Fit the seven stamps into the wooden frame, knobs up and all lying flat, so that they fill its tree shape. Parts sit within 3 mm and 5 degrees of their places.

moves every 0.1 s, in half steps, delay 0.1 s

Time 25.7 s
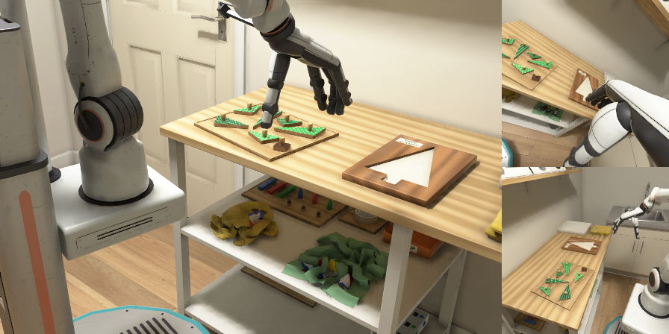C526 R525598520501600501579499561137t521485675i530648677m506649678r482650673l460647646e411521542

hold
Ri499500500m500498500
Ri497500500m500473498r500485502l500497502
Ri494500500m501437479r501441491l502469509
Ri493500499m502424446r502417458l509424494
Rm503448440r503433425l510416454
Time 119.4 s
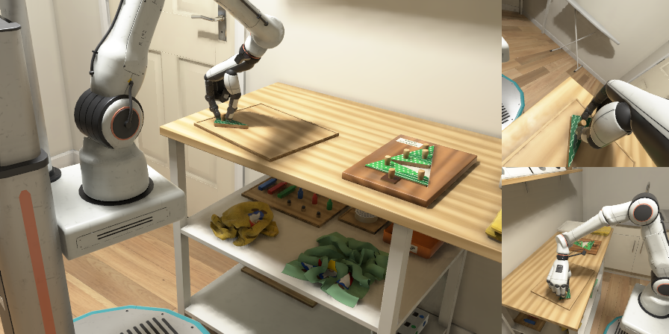C526 R481646644500600500415500553005t521548677i522585678m509562605r486557594l470555584e451530566

Rt500505500i501495500
Rt500501499i500498499
Rt501505498i501495498m500500498r500500498l500501498
Rt501509497i501491497m500499495r500500496l501501496
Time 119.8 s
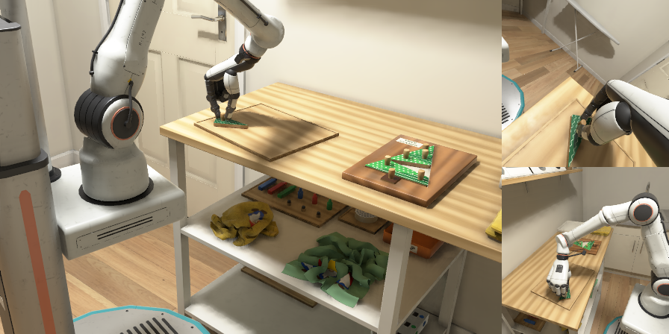C526 R481646644500600500415500553002t521549677i522583679m509562605r486557594l470555584e451530566

Rm500500495r500500496
R499494497t501509497m500500495r500500496l501501496
R499488497m500500496r500500496l501501497
R501476498m500500496r500501496l501501497
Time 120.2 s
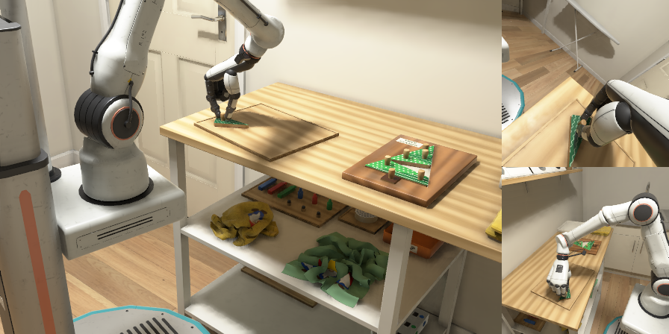C526 R481646644500600500415500553001t521550676i522582678m509562600r486557589l470556580e451530566

R501466498t501509498m500500496r500501496l500501497
R501454498m500500496r500501496l500501497
R499450497m500500496r500501496l500501497
R499456497m500500496r500501496l500501497
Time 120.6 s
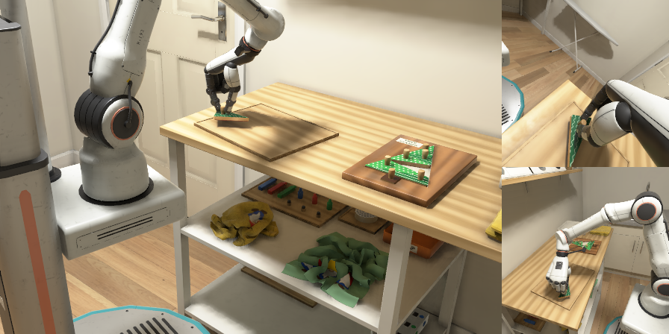C526 R481638644500600500415500553001t521550676i522582678m509563594r486558583l470558575e448528562

R499472497
R501484498m500501497r499502498
hold
hold
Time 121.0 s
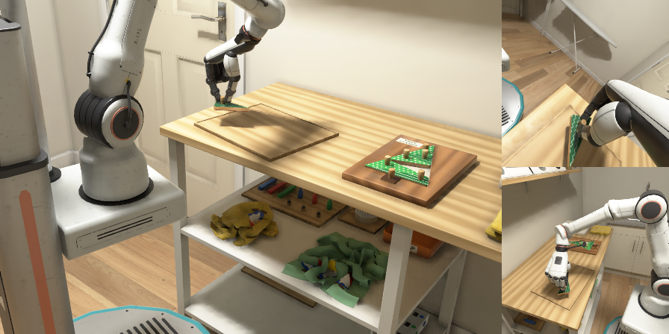C526 R481633644500600500415500553001t521550676i522582678m509563590r486559580l469559573e447528561

hold
hold
R507496492500506500500
R518494486500514500500
R535494475502526501500
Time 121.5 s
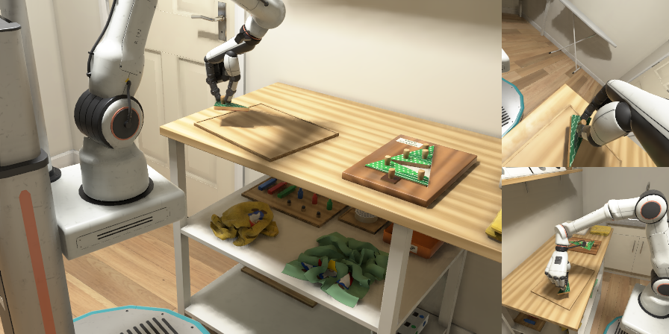C526 R482633643500600499417500556002t521550676i522582678m509564589r485560580l469559573e447527560

R550496466502538501500
R570496452502552501500
R582498444503562499500
R591498439503568499500
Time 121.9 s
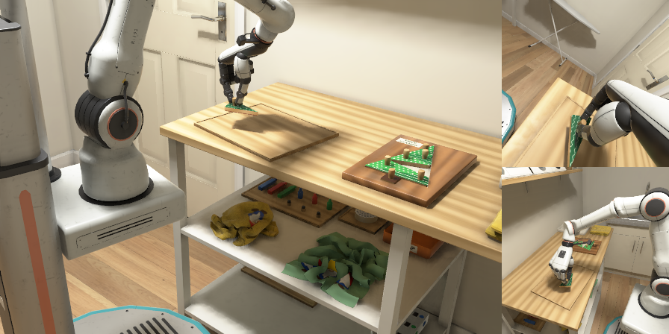C526 R495632636499600500439499579002t521550676i522582678m509564589r485560580l469559573e446525553

R593498438503572499500
R593498438501572496500
R593498438501572496500
R593498438501572496500
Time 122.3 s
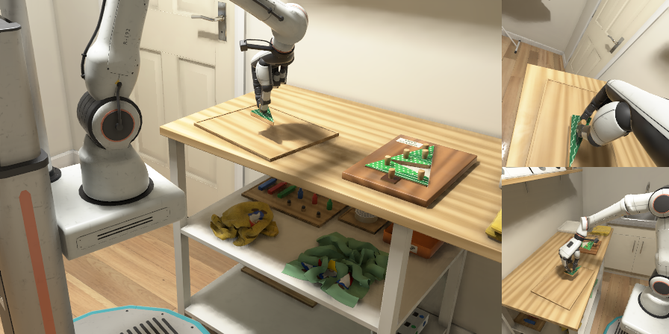C526 R515632623498600502488497599002t521550676i522582678m509564589r485560580l469559573e443523545

R593498438500570496500
R592496440500570494500
R592496440500572494500
R592496440500572494500
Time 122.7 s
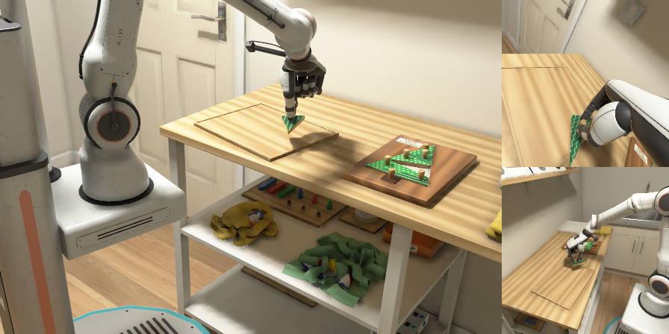C526 R533632611499600504534497594002t521550676i522582678m509564589r485560580l469559573e441523542

R591498443500570494500
R580498450498560493500
R568496458498552495500
R560494463498546493500
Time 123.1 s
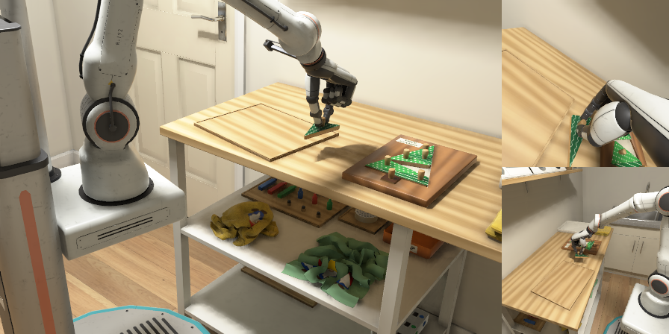C526 R552632599501600504575496566002t521550676i522582678m509564589r485560580l469559573e442523542

R553496469498540493500
R548498471498536495500
R547498473497534497500
R548496471497536497500
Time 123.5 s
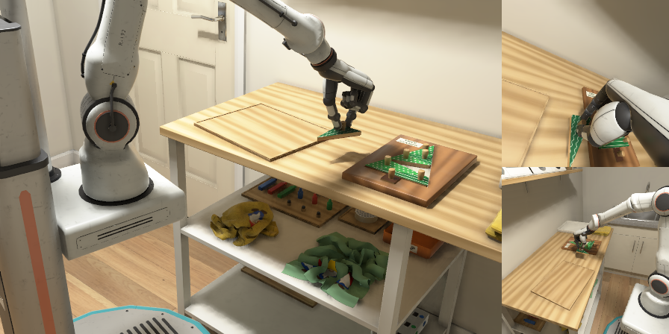C526 R565632590504600503593495536002t521550676i522582678m509564589r485560580l469559573e446524543

R548496471498536495500
R551498468497540497500
R559498465499544497500
R572498458497552497500
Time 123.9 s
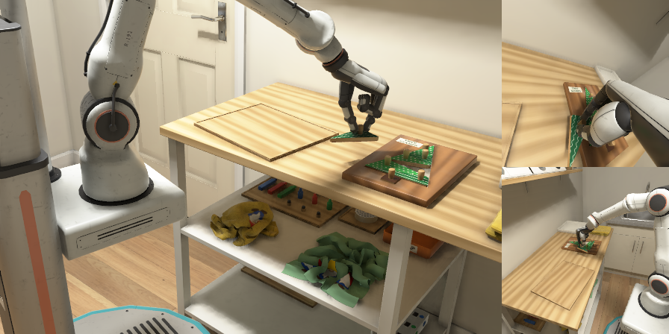C526 R576632583505600502600495507002t521550676i522582678m509564589r485560580l469559573e453526545

R585498447495562496500
R593496444495568496500
R594496442495570496500
R582502450495562496500
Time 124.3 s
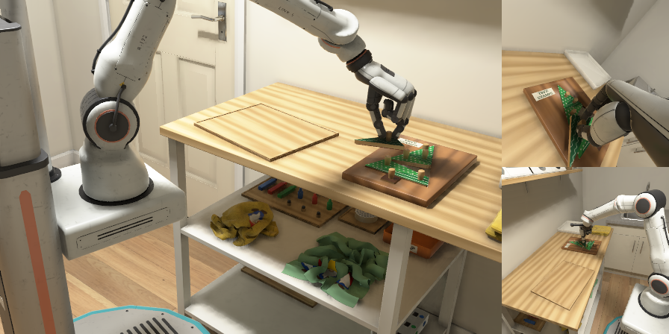C526 R592632573506600500595495468002t521550676i522582678m509564589r485560580l469559573e464532549

R565510459495550496500
R546518471495536496500
R531528480495524496500
R514530491496512499500
